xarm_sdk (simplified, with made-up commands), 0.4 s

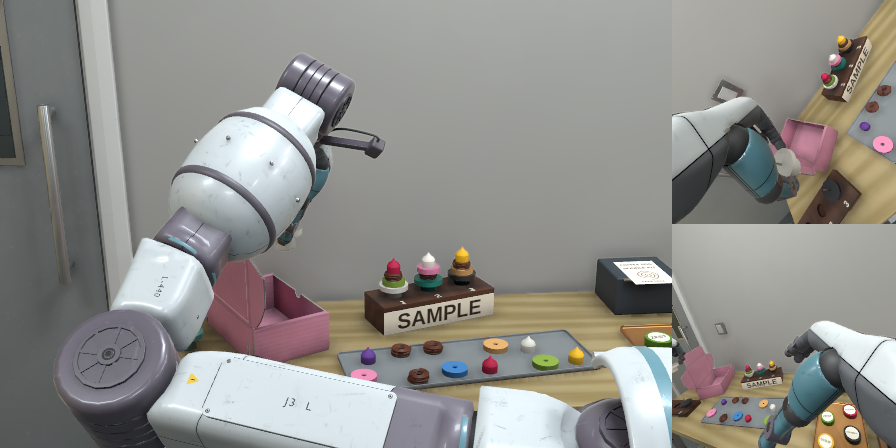R 633 -31 310, 7 78 -62, 94 15 29, 119, tips 21 -14 152, 30 130 154, 6 130 155. L 659 579 272, 1 35 -94, -100 3 -1, 29, tips 22 -23 153, 22 -91 155, 9 -55 79. Base. Camera -534 402 660, 95 9 -31, 8 -100 -2
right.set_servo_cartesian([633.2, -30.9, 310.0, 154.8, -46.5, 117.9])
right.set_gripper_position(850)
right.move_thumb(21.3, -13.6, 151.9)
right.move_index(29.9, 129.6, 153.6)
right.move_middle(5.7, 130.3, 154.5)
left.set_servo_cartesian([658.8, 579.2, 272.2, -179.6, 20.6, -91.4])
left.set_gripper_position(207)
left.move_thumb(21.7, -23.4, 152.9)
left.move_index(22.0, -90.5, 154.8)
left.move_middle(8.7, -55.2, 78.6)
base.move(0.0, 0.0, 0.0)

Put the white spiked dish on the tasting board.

right.set_servo_cartesian([633.6, -30.5, 309.7, 155.0, -46.4, 117.7])
right.move_thumb(21.2, -13.5, 151.9)
left.set_servo_cartesian([623.6, 674.0, 269.9, -180.1, 19.9, -93.6])
left.set_gripper_position(97)
left.move_thumb(22.2, -30.7, 151.9)
left.move_index(22.9, -83.5, 153.8)
left.move_middle(8.8, -55.3, 78.6)
